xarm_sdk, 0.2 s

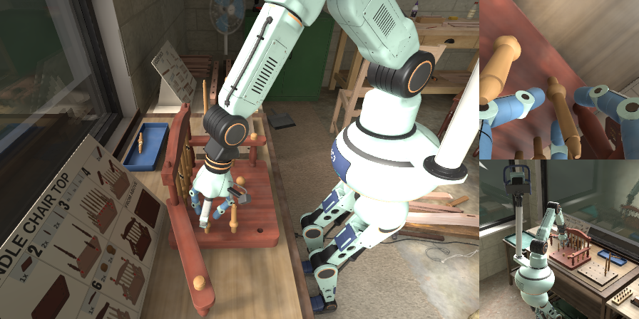R 500 250 107, 21 10 -97, 91 33 23, 34, tips 0 -25 146, 22 13 147, -22 12 147. Base. Camera 439 707 633, -3 -79 -61, -100 3 1
arm.set_servo_cartesian([499.6, 249.6, 106.5, 166.8, -1.4, 110.4])
arm.set_gripper_position(204)
arm.move_thumb(0.0, -24.8, 146.0)
arm.move_index(21.9, 12.7, 146.7)
arm.move_middle(-21.7, 12.5, 146.6)
base.move(0.0, 0.0, 0.0)

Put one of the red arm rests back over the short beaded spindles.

arm.set_servo_cartesian([500.0, 251.3, 132.5, 172.4, -0.8, 110.2])
arm.move_index(21.6, 12.6, 146.6)
arm.move_middle(-22.0, 12.6, 146.7)
base.move(0.1, 0.0, 0.0)
